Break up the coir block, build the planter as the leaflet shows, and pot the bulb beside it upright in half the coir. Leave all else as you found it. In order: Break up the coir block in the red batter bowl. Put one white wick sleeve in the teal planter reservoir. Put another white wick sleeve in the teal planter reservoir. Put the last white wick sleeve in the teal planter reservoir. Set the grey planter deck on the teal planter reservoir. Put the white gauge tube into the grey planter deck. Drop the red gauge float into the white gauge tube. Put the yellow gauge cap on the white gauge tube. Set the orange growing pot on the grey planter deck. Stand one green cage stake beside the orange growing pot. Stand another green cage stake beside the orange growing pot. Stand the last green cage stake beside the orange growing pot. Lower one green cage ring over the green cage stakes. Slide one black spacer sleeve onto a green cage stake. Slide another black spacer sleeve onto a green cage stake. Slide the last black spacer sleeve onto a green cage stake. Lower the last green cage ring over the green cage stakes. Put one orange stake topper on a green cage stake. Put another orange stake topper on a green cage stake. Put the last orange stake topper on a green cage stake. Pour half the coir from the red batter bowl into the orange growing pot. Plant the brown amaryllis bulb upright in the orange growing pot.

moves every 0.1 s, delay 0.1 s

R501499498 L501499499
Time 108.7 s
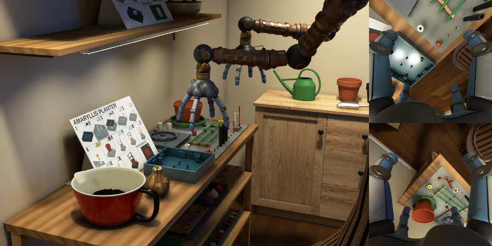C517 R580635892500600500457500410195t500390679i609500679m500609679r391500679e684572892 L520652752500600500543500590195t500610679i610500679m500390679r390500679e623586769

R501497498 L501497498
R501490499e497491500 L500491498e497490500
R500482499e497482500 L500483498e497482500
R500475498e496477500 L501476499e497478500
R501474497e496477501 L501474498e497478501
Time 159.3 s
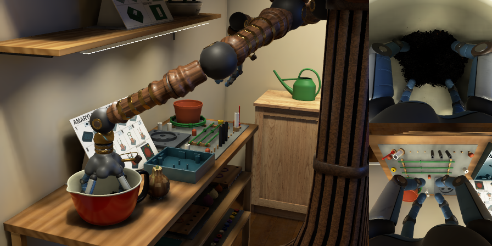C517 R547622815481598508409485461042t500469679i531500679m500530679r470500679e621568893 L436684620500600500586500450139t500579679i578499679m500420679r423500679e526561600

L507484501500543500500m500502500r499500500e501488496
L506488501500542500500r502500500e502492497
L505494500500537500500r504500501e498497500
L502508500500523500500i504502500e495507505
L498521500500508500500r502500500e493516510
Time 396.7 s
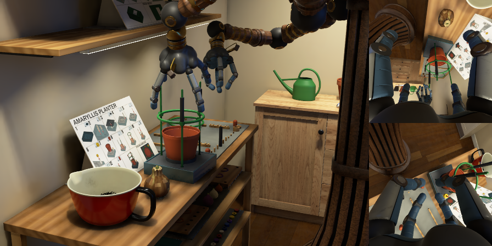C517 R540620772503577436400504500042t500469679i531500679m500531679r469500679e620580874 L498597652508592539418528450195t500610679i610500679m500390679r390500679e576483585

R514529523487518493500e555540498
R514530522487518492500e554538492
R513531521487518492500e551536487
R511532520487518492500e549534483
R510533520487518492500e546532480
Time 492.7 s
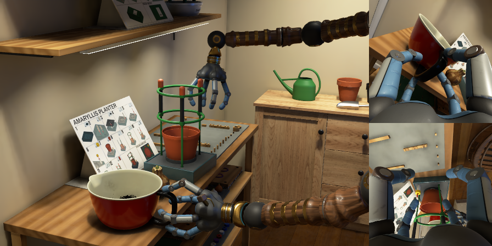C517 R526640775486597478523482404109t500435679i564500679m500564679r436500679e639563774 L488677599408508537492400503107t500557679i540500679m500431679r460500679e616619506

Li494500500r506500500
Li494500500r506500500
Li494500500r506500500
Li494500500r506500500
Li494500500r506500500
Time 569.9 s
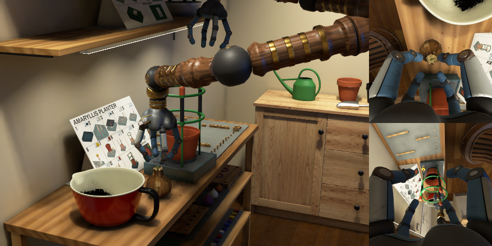C517 R525573777486597479522482404109t500435679i564500679m500564679r436500679e638527789 L478657659500600500405500469058t500539679i539500679m500461679r462500679e534561573

L496521499
L498523499e503512515
L499518499e502508513
L499513499
L501510499
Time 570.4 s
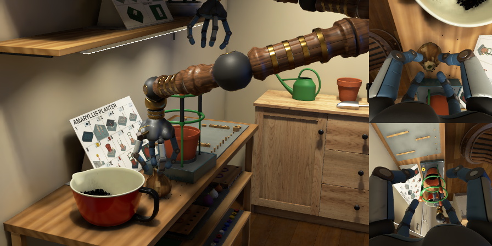C517 R525573777486597478522482404109t500435679i564500679m500564679r436500679e638527789 L476668659500600500405500469058t500539679i539500679m500461679r462500679e535565577

hold
hold
L501499499
Lt500497500i497500500m500503500r503500500
Lt500495500i495500500m500505500r505500500
Lt500495500i495500500r505500500
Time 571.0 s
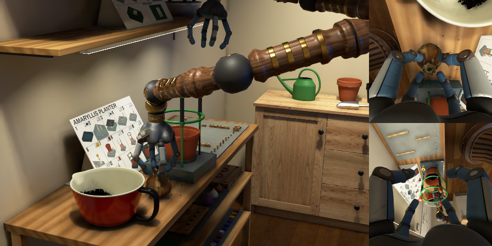C517 R525573777486597479522482404109t500435679i564500679m500564679r436500679e638527789 L476670659500600500405500469056t500537679i538500679m500462679r463500679e535567578

Lt500495500i495500500m500505500r505500500
Lt500495500i495500500m500505500r505500500
Lt500495500i495500500m500505500r505500500
Lt500495500i494500500m500505500r505500500
Lt500495500i494500500m500500499r505500500
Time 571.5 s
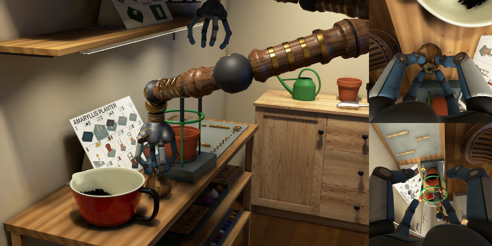C517 R525573777486597479522482404109t500435679i564500679m500564679r436500679e638527789 L476670659500600500405500469041t500529679i530500679m500469679r470500679e535567578

Lt500495500i499500499m500499499r506500500
Lt500500499r506500500
Lt500496498i491500497m500508498r506500497
Lt500491496i482500493m500516494r513500493
L501500498t500487494i477500489m500520491r518500489
Lt500487493i477500488m501520490r519500489
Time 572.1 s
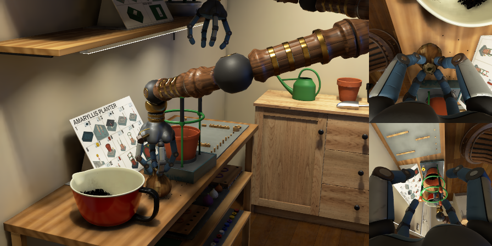C517 R525573777486597479522482404109t500435679i564500679m500564679r436500679e638527789 L476669659500600500405500469036t500525678i529500680m500470679r475500679e535567578

Lt500489494i479500489m501518491r518500490
Lt500487493i477501488m501521490r521500488
Lt500485492i474501486m502523488r523500487
Lt500484491i472501484m502526486r525500485
hold
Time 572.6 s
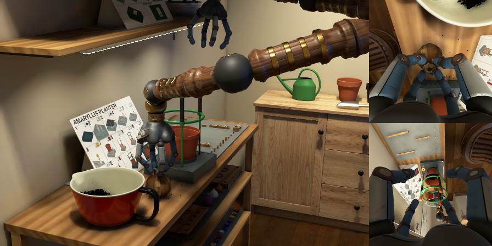C517 R525573777486597478522482404109t500435679i564500679m500564679r436500679e638527789 L476669659500600500405500469034t500525678i527500679m499471678r475500679e535567578

hold
L501493498i472501485m502525487
L501486498
L501487499
L501493500
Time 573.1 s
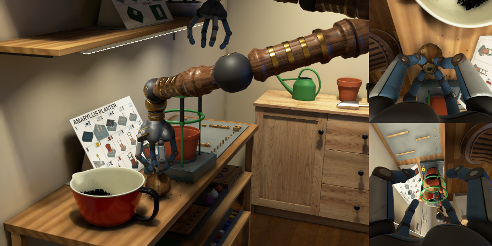C517 R525573777486597478522482404109t500435679i564500679m500564679r436500679e638527789 L476667659500600500405500469034t500524678i528500679m500471678r475500678e535566577

hold
L501497499
hold
L501495499
L501491499
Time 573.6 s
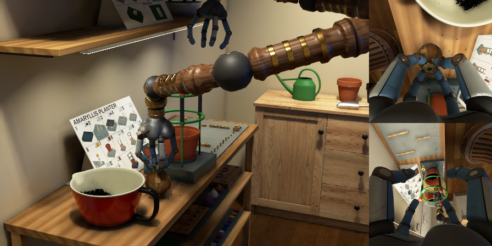C517 R525573777486597479522482404109t500435679i564500679m500564679r436500679e638527789 L476666659500600500405500469034t500524678i528500679m500471678r475500678e535565576

L501486498
L501483498
L501477499e497489503
L501472500e496484503
L499469501
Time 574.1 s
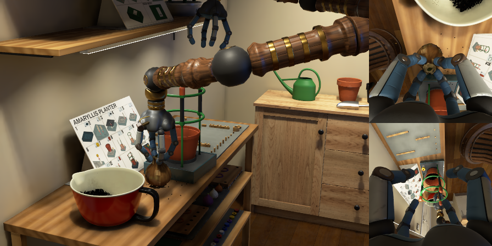C517 R525573777486597479522482404109t500435679i564500679m500564679r436500679e638527789 L476659659500600500405500469034t500524678i528500679m500471678r476500678e534561574

L498467503499499500500
L497466504499498500500
L496465504499498499500
L497464505e497483514
L498462507500499500500e497481513
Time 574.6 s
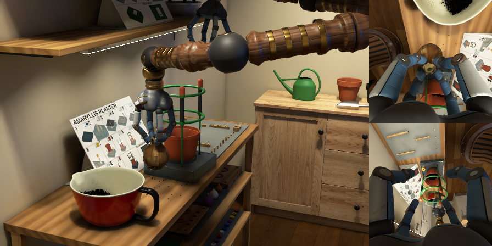C517 R525573777486597479522482404109t500435679i564500679m500564679r436500679e638527789 L474641661500600499406500467034t500524678i528500679m500471678r476500678e532552575

L500461509500498501500e497481514
L502460511500499501500t500484492i472502484m502526486r524499486e498481514
L503459513499500501500e499479517
L503460514
L504460515500500501500
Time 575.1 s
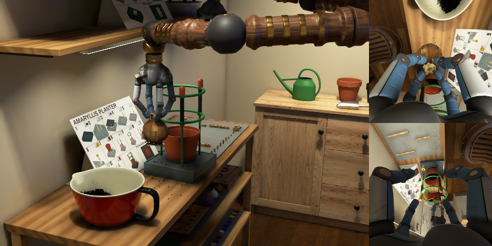C517 R525573777486597479522482404109t500435679i564500679m500564679r436500679e638527789 L474618668498600498406498465034t500525678i528501679m500471678r476500678e530540579

L505461517
Re494501497 L507462518500501502500e501482520
L508463518e502479522
L510464520500502502500
L510465521
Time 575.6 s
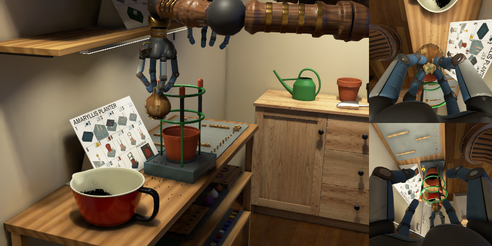C517 R525573777486597479522482404109t500435679i564500679m500564679r436500679e638527789 L477598678496600498406495466034t500525678i528501679m500471678r476500678e531529586

L511464522501502502500
L512467522501502502500
L513468524501502502500e505484528
L513470525500502501500i471500484r524500486e508484529
L514470526501502501500e508487530
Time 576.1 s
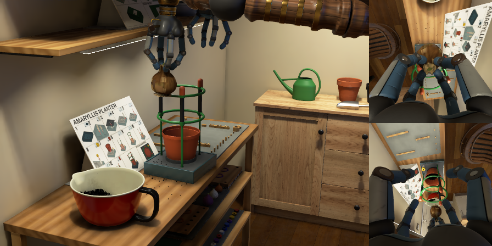C517 R525573777486597479522482404109t500435679i564500679m500564679r436500679e638528789 L483580692492600499405492470034t500525678i528501679m500471678r476500678e533520596

L515472527501503502500e509490529
L515473527e510491533
L517476528500502500500e513491535
L518480531e515493539
L517485532501501499500e516496541
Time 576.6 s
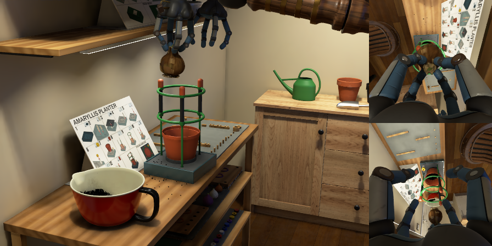C517 R525573777486597479522482404109t500435679i564500679m500564679r436500679e638527789 L491567709491600500404491473034t500525678i528501679m500471678r476500678e537513611

L515497529501498495500e518504544
L511509524500496493500e520511546
L506515514500497495500t501484491r523501487e514512534
L503514504500498498500
L501508497
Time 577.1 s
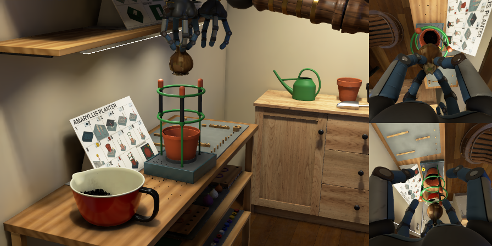C517 R525573777486597478522482404109t500435679i564500679m500564679r436500679e638528789 L496570723500600500405500470034t500525678i528501679m500471678r476501678e545514629

hold
hold
hold
L503505500500493500500
L503512500500485500500
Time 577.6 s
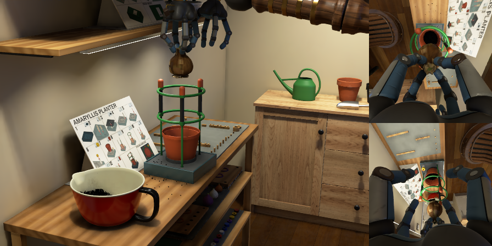C517 R525573777486597479522482404109t500435679i564500679m500564679r436500679e638527789 L496571722499600500405499468034t500525678i528501679m500471678r476501678e545515629

L502516499500478500500
L501516497500474500500
L501518497501473500500
L502518497501472500500e501509504
L502518497500472500500
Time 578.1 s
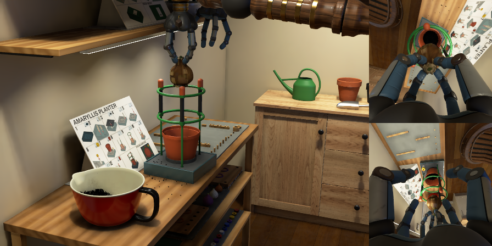C517 R525573777486597478522482404109t500435679i564500679m500564679r436500679e638528789 L497581723500600500426500433034t500525678i527501679m500471678r476501678e543521629

L502518498500472500500
L502519498500472500500
L501519498501472500500
L501519498501472500500e502512508
L501520497500472500500e504510507
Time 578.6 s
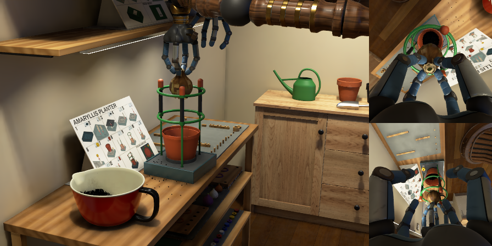C517 R525573777486597478522482404109t500435679i564500679m500564679r436500679e638527789 L497594723500600500476500403034t500525678i527501679m500471678r476501678e542527627

L502519498500471500500
L502520498501472500500
L502523498501477500500
L501528497500483500500
L501533498500491500500e506519510
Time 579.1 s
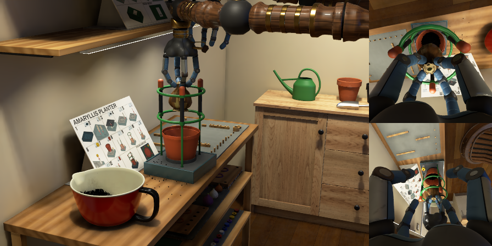C517 R525573777486597478522482404109t500435679i564500679m500564679r436500679e638528789 L497605723500600500523500403034t500525678i527501679m500471678r476501678e542533627

L501537498e506519511
L501536498
L502534498
L502531497500500500500
L503527497500500499500
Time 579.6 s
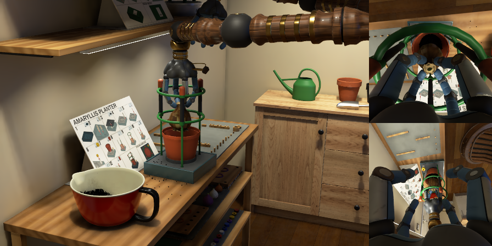C517 R525573777486597479522482404109t500435679i564500679m500564679r436500679e638528789 L497628723500600499530499405034t500525678i527501679m500472678r476501678e543544629

L504521496499500497500
L505517496498500496500
L506515496497500496500t501484491i471501483
L506514495497500496500t501484491
L505512496t501484491
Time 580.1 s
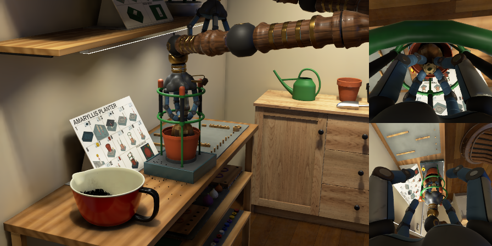C517 R525573777486597479522482404109t500435679i564500679m500564679r436500679e638528789 L499640722507600496530494405034t500525678i527501679m500472678r476501678e548552635

L503509496t501484491r522500488
L502507496500500500500t501483491
L502507497t501483491
Lt501483491
Lt501484491r522501488
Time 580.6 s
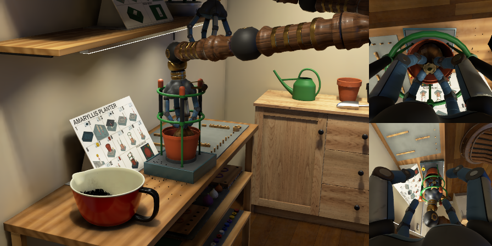C517 R525573777486597479522482404109t500435679i564500679m500564679r436500679e638528789 L499646721509599495530492405034t500525678i527501679m500472678r476501678e552555640

L502498497t501484491
Lt501483491
Lt501483491
Lt501483491
Lt501483491
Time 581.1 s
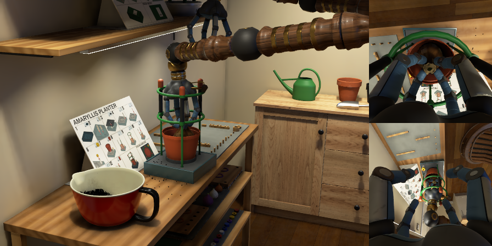C517 R525573777486597478522482404109t500435679i564500679m500564679r436500679e638528789 L499646722509599494530492405034t500525678i527501679m500472678r476501678e552555640

Lt501483491
Lt501483491
Lt501483491i470501483
Lt501483491
Lt501483491
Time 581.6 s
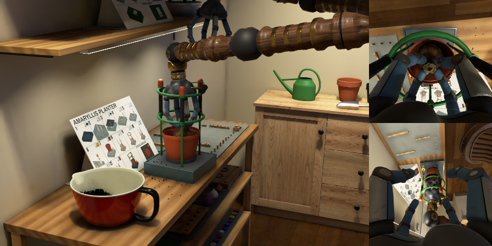C517 R525573777486597478522482404109t500435679i564500679m500564679r436500679e638528789 L499646722509599494530492405034t500525678i527501679m500472678r476501678e552555640

Lt501483491
Lt501483491
Lt501483491
Lt501483491
Lt501483491
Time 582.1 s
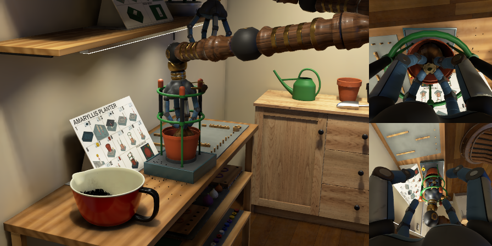C517 R525573777486597478522482404109t500435679i564500679m500564679r436500679e638528789 L499646722509599494530492405034t500525678i527501679m500472678r475501678e552555640

Lt501483491
Lt502483491
Lt502483491
Lt502483491
Lt502483491
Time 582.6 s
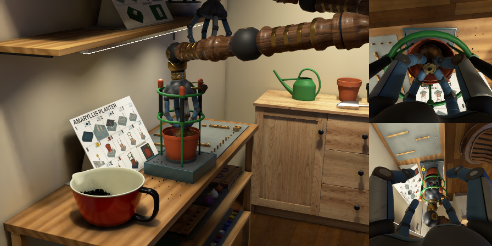C517 R525573777486597478522482404109t500435679i564500679m500564679r436500679e638528789 L499646722509599494530492405034t500525678i527501679m500472678r475501678e552555640

Lt502483491
Lt502483491r521501488
Lt502483491
Lt502483491
Lt502483491
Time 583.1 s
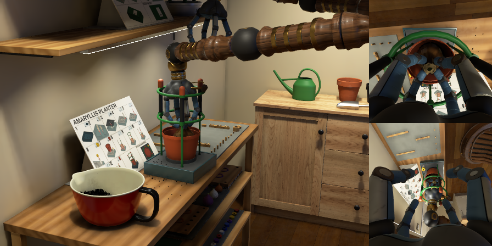C517 R525573777486597478522482404109t500435679i564500679m500564679r436500679e638528789 L499646722509599494530492405034t500525678i527501679m500472678r475501678e552555640

Lt502483491
Lt502483491
Lt502483491
Lt502483491
Lt502483491
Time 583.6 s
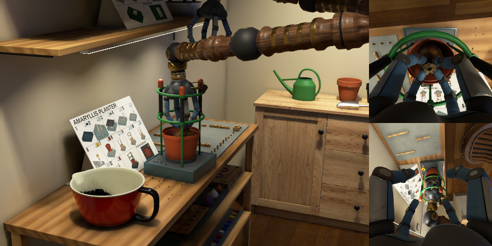C517 R525573777486597478522482404109t500435679i564500679m500564679r436500679e638528789 L499646722509599494530492405034t500525678i527501679m500472678r475501678e552555640

Lt502483491
Lt502483491i470502482
Lt502483491r521500489
Lt502483491
Lt502483491
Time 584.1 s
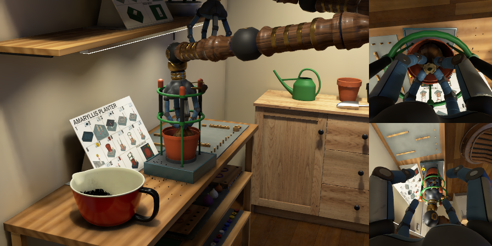C517 R525573777486597478522482404109t500435679i564500679m500564679r436500679e638528789 L499646722509599494530492405034t500525678i527501679m500472678r475501678e552555640

Lt502483491r521501489
Lt502483491
Lt502483491
Lt502483491
Lt502483491
